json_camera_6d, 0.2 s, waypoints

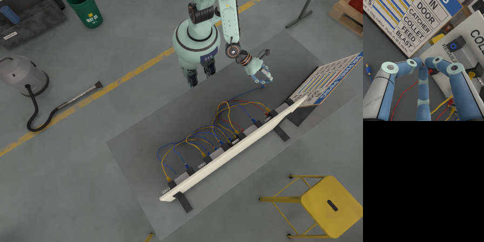R 447 -214 1096, 80 53 29, -41 83 -38, 7, tips 0 -12 146, 10 6 147, -10 5 147. Base. Camera 2083, -8 -36 -93
{"arm": {"position": [0.447, -0.214, 1.096], "rotation": [0.438, -0.184, -0.880, -0.415, 0.827, -0.379], "gripper": 0.007, "thumb": [0.000, -0.012, 0.146], "index": [0.010, 0.006, 0.147], "middle": [-0.010, 0.005, 0.147]}, "base": [0.000, 0.000, 0.000]}

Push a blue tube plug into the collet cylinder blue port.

{"arm": {"position": [0.446, -0.214, 1.096], "rotation": [0.438, -0.194, -0.878, -0.402, 0.831, -0.384], "gripper": 0.017, "thumb": [0.000, -0.016, 0.146], "index": [0.014, 0.008, 0.147], "middle": [-0.015, 0.009, 0.147]}, "base": [0.000, 0.000, 0.000]}
